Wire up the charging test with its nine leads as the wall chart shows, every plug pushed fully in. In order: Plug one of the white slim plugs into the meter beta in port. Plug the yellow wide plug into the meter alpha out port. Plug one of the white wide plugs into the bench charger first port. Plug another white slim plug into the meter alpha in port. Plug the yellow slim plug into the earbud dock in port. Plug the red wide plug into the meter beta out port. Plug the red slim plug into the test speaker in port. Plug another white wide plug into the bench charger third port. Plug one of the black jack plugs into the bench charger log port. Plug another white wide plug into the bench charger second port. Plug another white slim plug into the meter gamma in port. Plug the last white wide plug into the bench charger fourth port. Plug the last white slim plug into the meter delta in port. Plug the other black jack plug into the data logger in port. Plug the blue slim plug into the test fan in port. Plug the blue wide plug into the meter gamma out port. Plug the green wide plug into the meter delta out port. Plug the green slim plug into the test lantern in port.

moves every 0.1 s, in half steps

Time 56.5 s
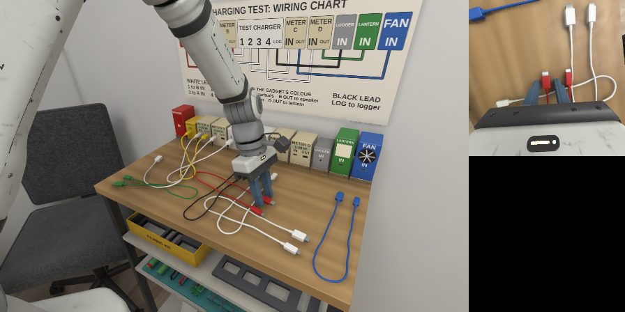C530 R513597360519597484436500423030e465470323

hold
hold
hold
hold
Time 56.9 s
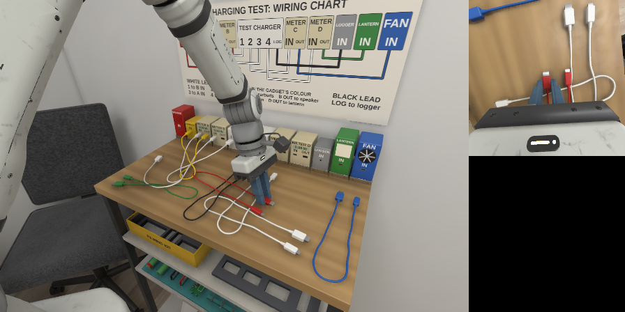C530 R513597360519597483436500423016e464470323

R503504501
hold
hold
R503492501
R503476501
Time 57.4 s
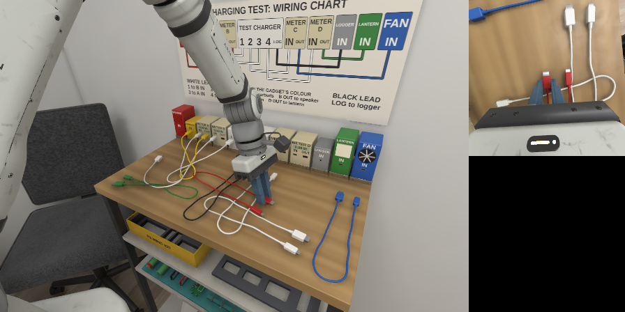C530 R513596360519597484436500423016e464470322

R500450500
R498430501500498500500
R495430510500490500500
R488444522499482498500
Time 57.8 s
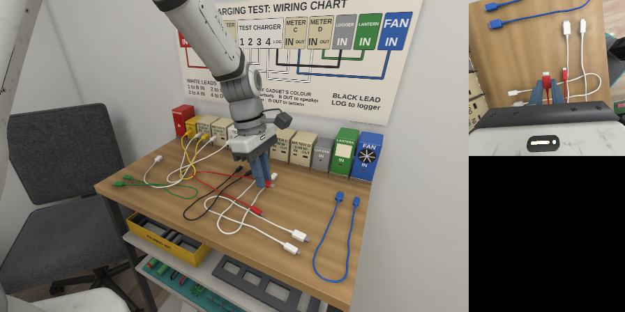C530 R513583362520597485440500420016e460464317

R478470540497466499500
R469486559499452498500
R461498574499438498500
R456500584499430498500
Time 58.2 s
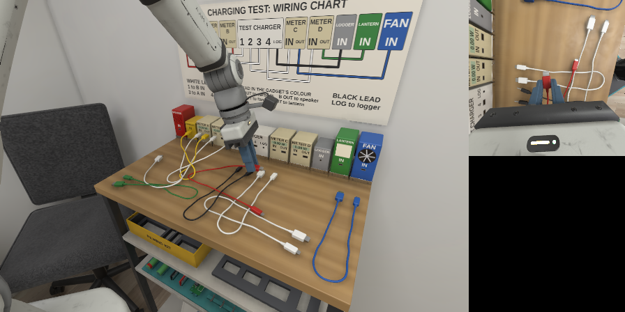C530 R506580374526596492472499404016e455463318

R452500586500426500500
R451500589502426499500
R450498587502426499500
R449500588502426499500
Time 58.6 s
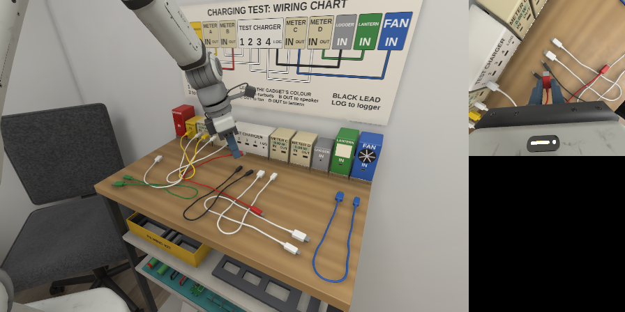C530 R496580392527596506524499403016e450465323

R449500588502426499500
R449500588502428499500
R449500585502428499500
R453506583502432499500
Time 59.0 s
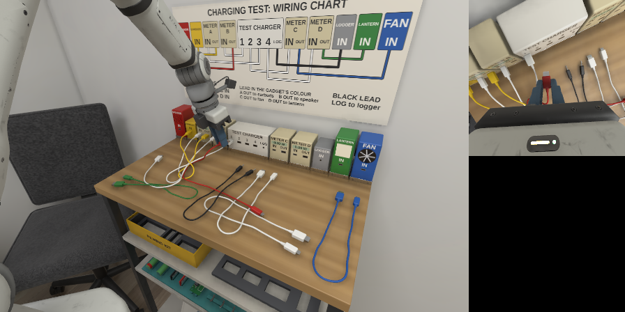C530 R486581410522596519568499427016e447467329

R462512575502442499500
R473520563502454499500
R488528550503470501500
R500530535503484501500
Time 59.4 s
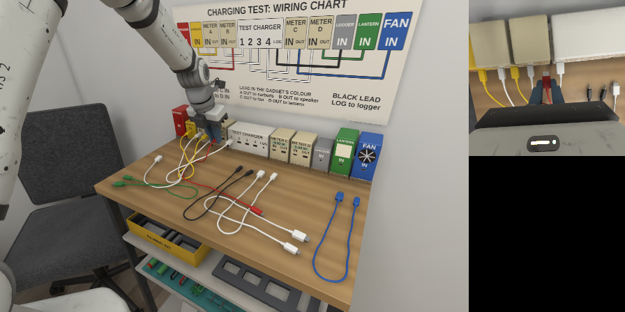C530 R481584421516595525586499448016e448473336

R505526520
R504516510
hold
R501500502
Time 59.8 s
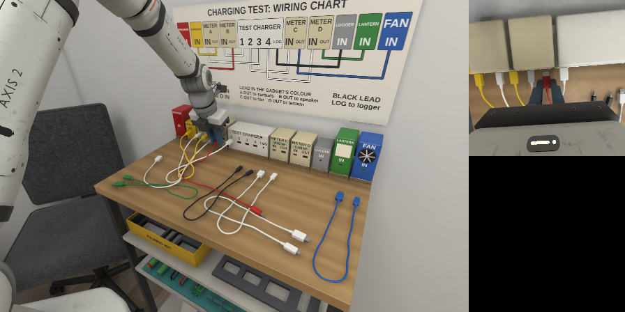C530 R482588424515595526587500450016e449476339

hold
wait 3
R503496501
R505496504
R506496506
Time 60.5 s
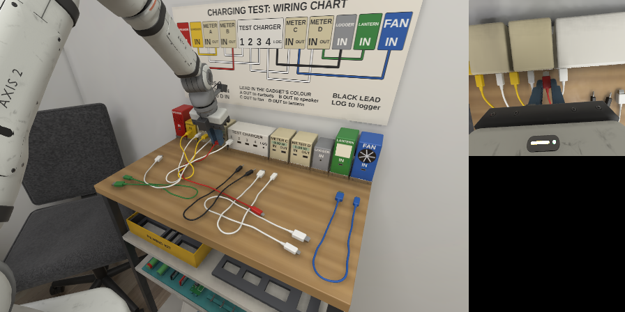C530 R482588424515595526587500450016e449476339

R505500509
R505500509
R505500509
R507498512
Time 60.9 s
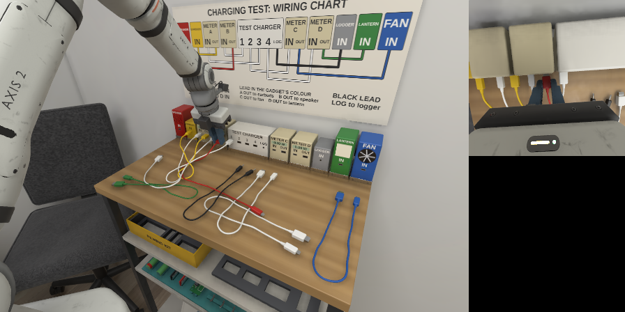C530 R483588426515596525587500450016e450477340

R508498514
R511498517
R511498514
hold
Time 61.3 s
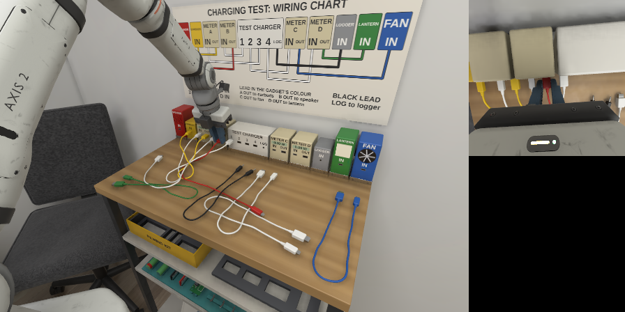C530 R484588427515596525587500450016e450478341

R506498506
R503498501
R501498497
hold
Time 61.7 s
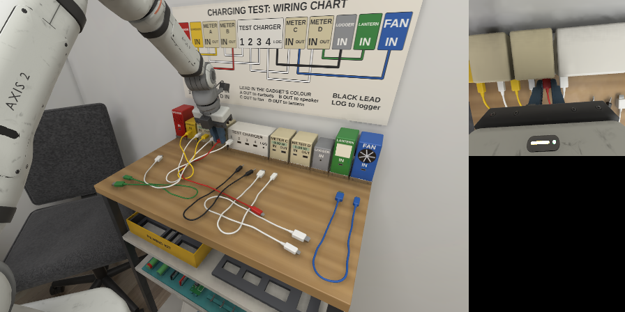C530 R484588427515595526587500450016e450478341

hold
R501498497500500500510
R501498497500500500504
hold
hold
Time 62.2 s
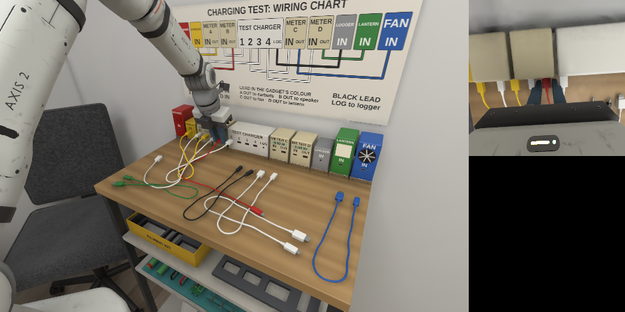C530 R484588427515595526587500450020e450478341

hold
hold
hold
R497486495
R495474491
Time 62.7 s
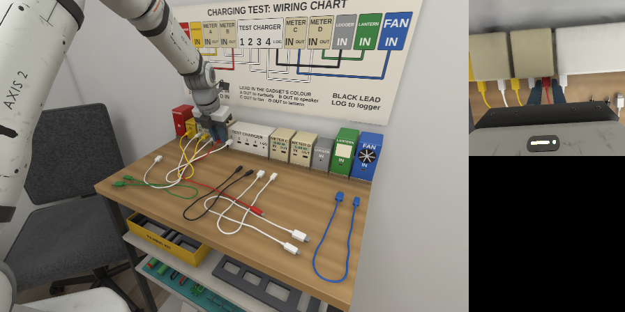C530 R484586426515595526587500450020e450477340

R493462485
R498464478500502500510
R512474467498506501500
R529490452498510501500
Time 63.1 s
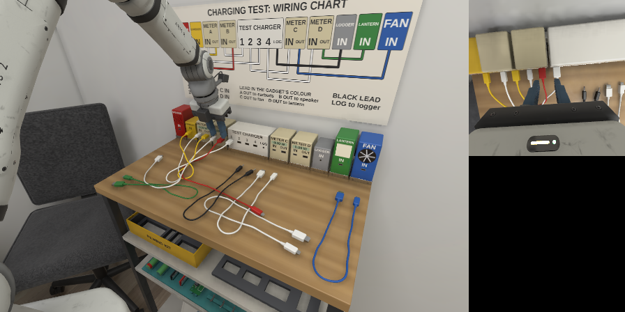C530 R485580421515595525585500448030e448472335

R547498431497514502500
R558498415497518502500
R565498403497522502500
R567500402497522502500
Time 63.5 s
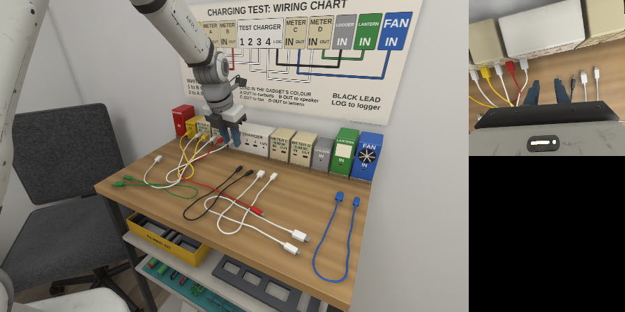C530 R496580403517596522578500437030e452468327

R558502412497520502500
R547504428497516502500
R530516453497510499500
R517526475497506499500
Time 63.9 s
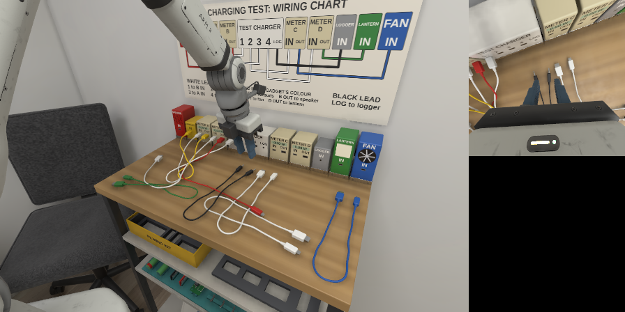C530 R505582391518597519572500430030e456465321

R506528491
R502520496
R499510498
hold
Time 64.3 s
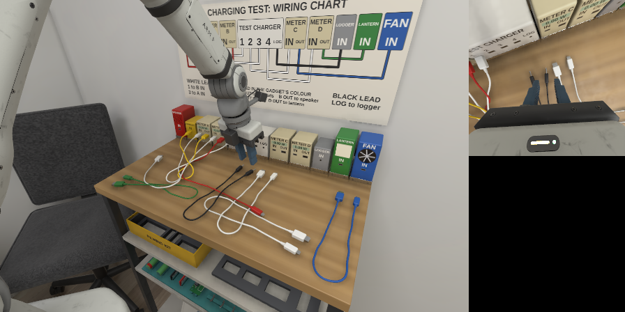C530 R505585390518597518571499430030e457466322

hold
hold
R500512500500502500490
R498526501
R497536502500504500500
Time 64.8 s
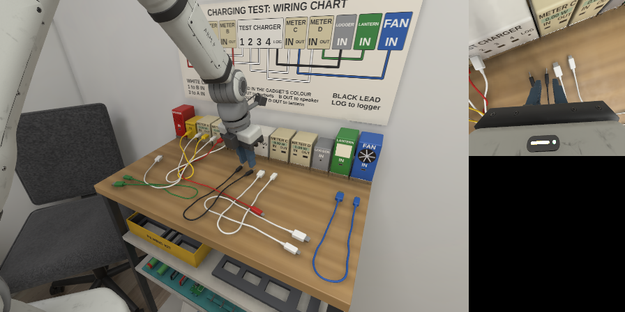C530 R505589390518597517570499429020e458467323

R497536502500506500500
R498532501
R498528501500504500500
R500520500
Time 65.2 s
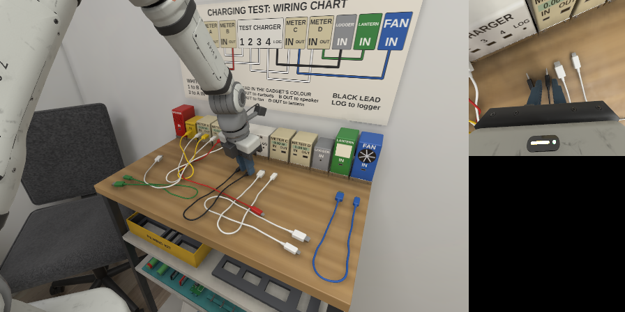C530 R505595390519597517568499426020e460470327

R500514500
R500508500
R500504500
R500502500
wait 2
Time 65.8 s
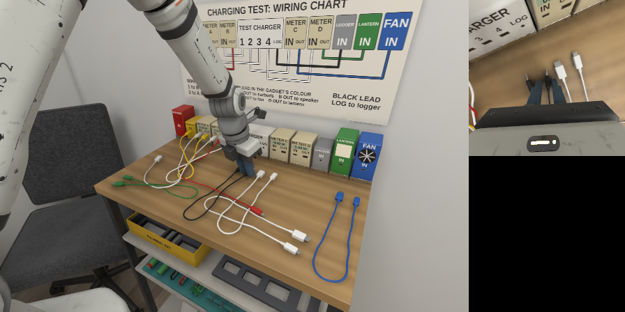C530 R505597390519597517568500426020e460471328

R500502500500500500480
R499502498
hold
hold
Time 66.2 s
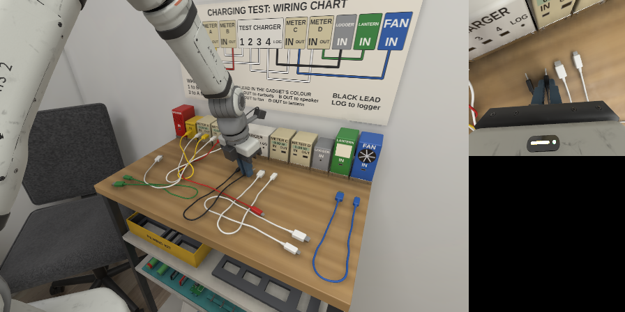C530 R504597390519597517568500426009e460471328

R500502500
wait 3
R502484499
R504466495
R511448491
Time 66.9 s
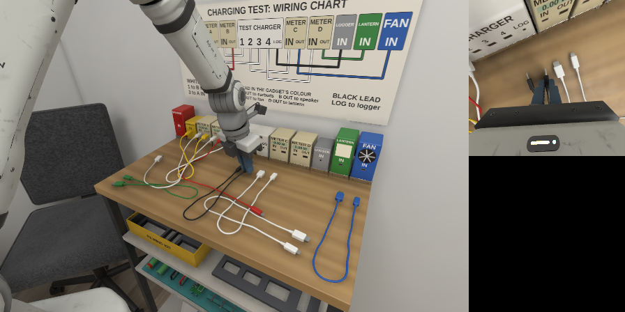C530 R505593390519597517568500426009e459470326

R517442485500502500500
R524440474500506500500
R528442462500512500500
R531452448500520500500
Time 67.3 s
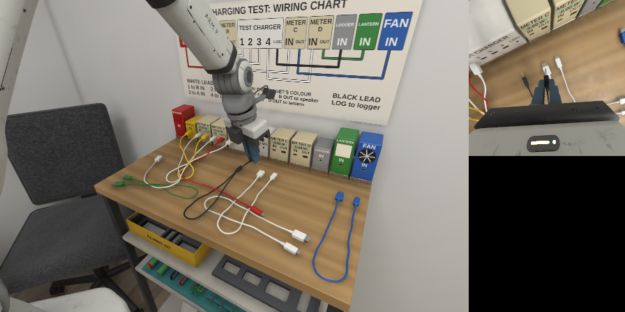C530 R510581384520597516563500423009e457464318

R529464437500530500500
R527480429500540500500
R524488424500546500500
R519496420498552501500
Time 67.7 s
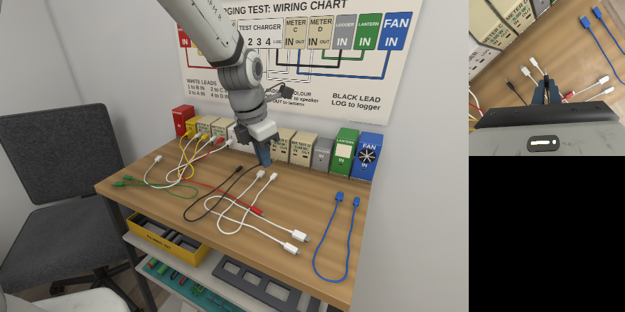C530 R515577369524597510539500408009e456460310

R513498419498558501500
R511500418497560499500
R506500419499562498500
R501500417500560500500
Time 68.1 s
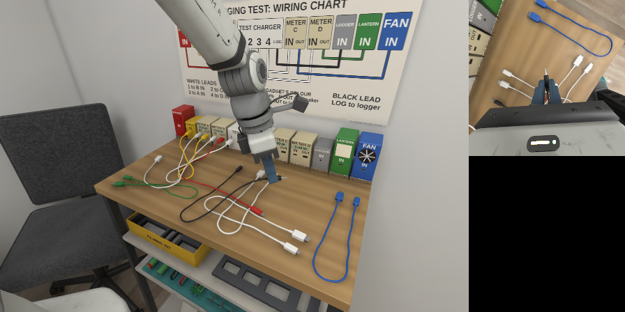C530 R517577353526597499497500400009e455458305

R496498418500558500500
R490504419498552501500
R485510422498546501500
R481524427500538500500
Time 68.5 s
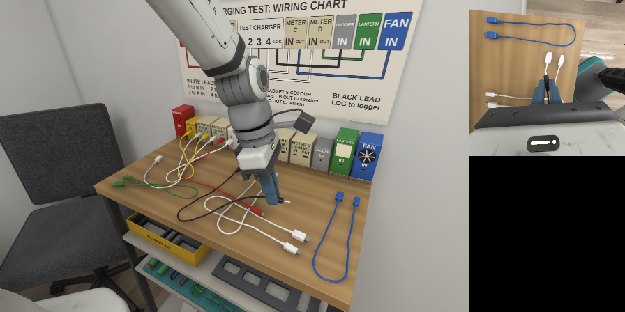C530 R515578336523597490463500407009e453455299

R481536434500530500500
R480550444500518500500
R482556455498510501500
R487554471
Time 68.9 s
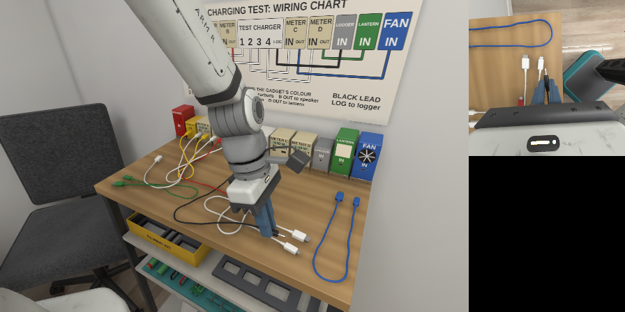C530 R511588326522597487452500412009e456456298

R492548484500502500500
R496540493
R497534495
R498520497
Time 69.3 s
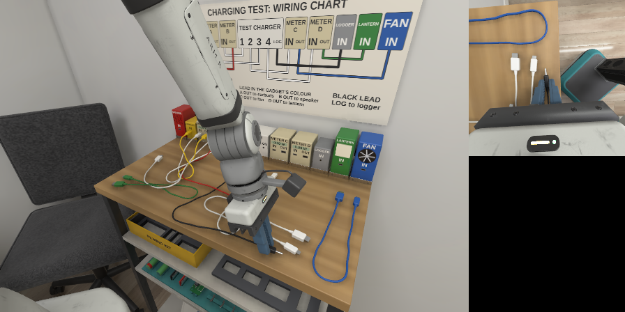C530 R510596324522597488451500413009e461459302

hold
hold
hold
hold
R500500500500500500510
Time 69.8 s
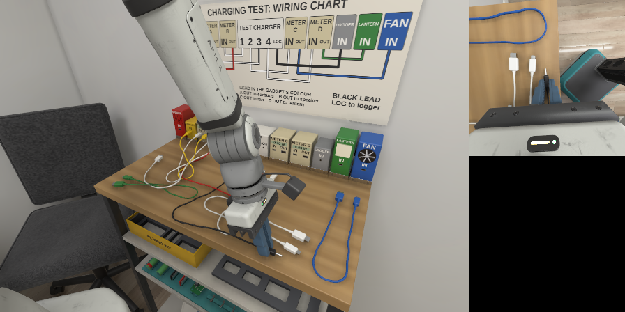C530 R510597324522597488451500413009e461459302

R500500500500500500504
hold
hold
hold
hold
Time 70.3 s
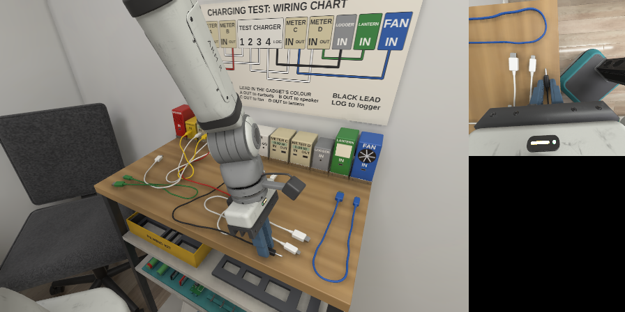C530 R510597324522597488451500413013e462459303

R500486500
R501468502
R499442503
R499426510500502500517
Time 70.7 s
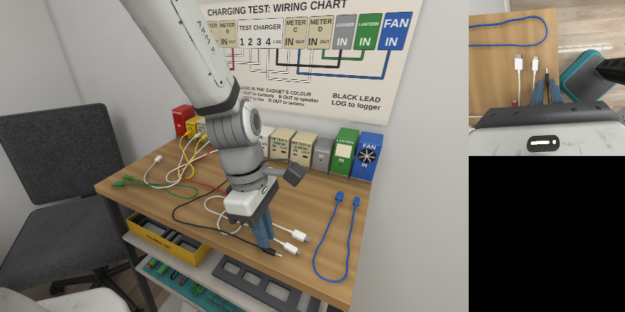C530 R510589324522597488451500413013e457457299

R496430528500506500500
R496450550500508500500
R492476578498512501500
R491492595498514501500
